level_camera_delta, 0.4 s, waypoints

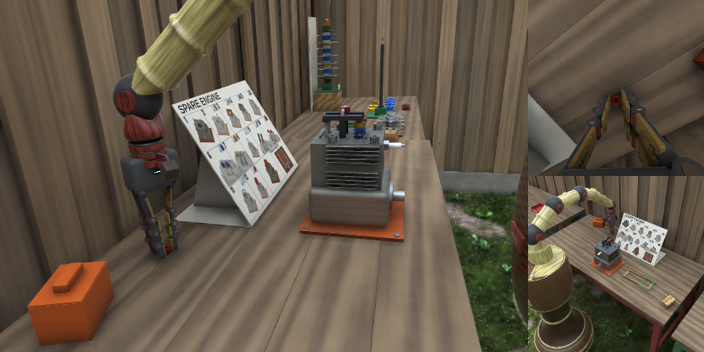R -217 359 680, 1 100 0, -75 1 -66, 18. Base. Camera 381, -2 33 94, 100 7 0

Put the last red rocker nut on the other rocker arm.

R537436512500459500490 B500500500
